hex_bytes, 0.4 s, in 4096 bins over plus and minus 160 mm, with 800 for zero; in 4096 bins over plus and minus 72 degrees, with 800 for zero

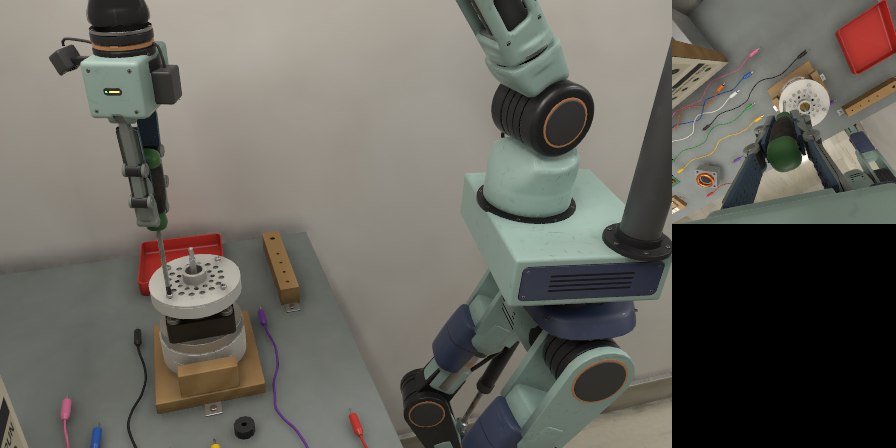R -223 346 640, 0 100 -1, 7 1 100, 26. Base. Camera 642, 0 51 86, 100 0 0

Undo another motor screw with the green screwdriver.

7F37E77FE8037FF2CAFFF800800800
